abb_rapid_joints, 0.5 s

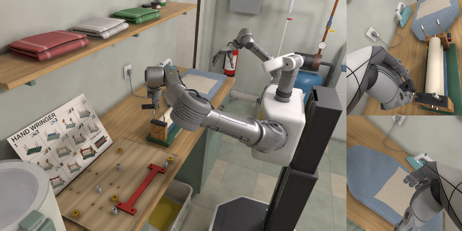R joints -15 83 55 127 91 -94 29, 412 -534 1106, 0 0 -100, 100 0 0, 104, tips 9 -10 133, 25 112 135, 7 113 135, -11 113 131. L joints 114 66 -94 110 116 -45 3, 622 100 1096, 0 0 -100, -49 87 0, 20, tips 15 -32 134, 26 -68 135, 7 -68 135, -11 -46 60. Torso joints 624. Base. Camera 164 1111 1747, 28 -79 -54, -93 -35 3
T_ROB_R: MoveAbsJ [-14.9,82.9,55.1,127.4,91.3,-94.1,28.7], vmax, fine, tool0;
T_ROB_R: g_MoveTo 103.7;
T_ROB_R: Set_thumb [8.8,-10.0,133.1];
T_ROB_R: Set_index [24.9,112.2,134.9];
T_ROB_R: Set_middle [6.5,112.7,135.4];
T_ROB_R: Set_ring [-11.4,113.1,131.4];
T_ROB_L: MoveAbsJ [114.2,66.0,-93.9,110.1,116.2,-45.4,2.6], vmax, fine, tool0;
T_ROB_L: g_MoveTo 20.3;
T_ROB_L: Set_thumb [15.5,-31.8,134.0];
T_ROB_L: Set_index [26.2,-68.0,135.4];
T_ROB_L: Set_middle [6.5,-68.4,134.9];
T_ROB_L: Set_ring [-10.7,-46.4,60.1];
Set_torso [623.6];
Set_base [0.0,0.0,0.0];

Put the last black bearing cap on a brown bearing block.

T_ROB_R: MoveAbsJ [-14.8,82.9,55.2,127.4,91.4,-94.2,28.7], vmax, fine, tool0;
T_ROB_L: MoveAbsJ [113.0,52.2,-85.5,103.8,123.5,-48.8,-8.8], vmax, fine, tool0;
T_ROB_L: g_MoveTo 5.3;
T_ROB_L: Set_thumb [17.5,-56.9,124.9];
T_ROB_L: Set_index [23.8,-53.8,130.6];
T_ROB_L: Set_middle [5.9,-56.2,129.9];
T_ROB_L: Set_ring [-10.6,-45.6,60.7];
Set_base [0.0,-0.2,0.0];
